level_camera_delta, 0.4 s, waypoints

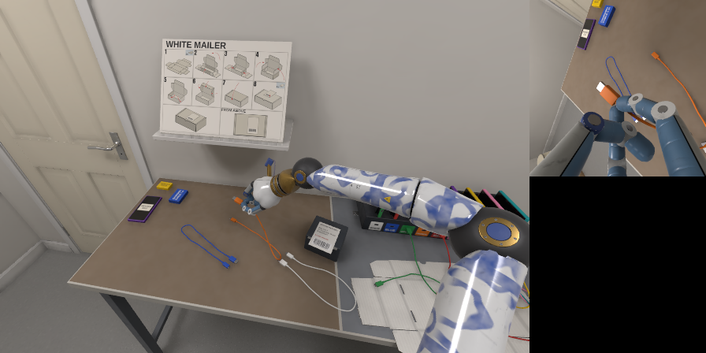R -61 496 537, -64 68 34, 66 72 -20, 11, tips 0 27 99, 7 3 143, -6 2 144. Base. Camera 722, 0 60 80, 100 0 0

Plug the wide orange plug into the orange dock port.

R525482509501508502489t500500500i496499498m505500498 B500500500
